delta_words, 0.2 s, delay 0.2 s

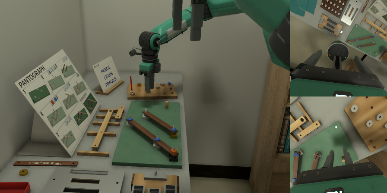R 17 476 1196, 0 100 0, 42 0 91, 31. L 90 124 660, 0 100 0, -21 0 98, 110. Base. Camera 1361, 0 40 92, 100 0 0

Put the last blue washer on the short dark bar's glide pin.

R right 39 up 1 away 92 tipaway 0 L right 0 B500500500
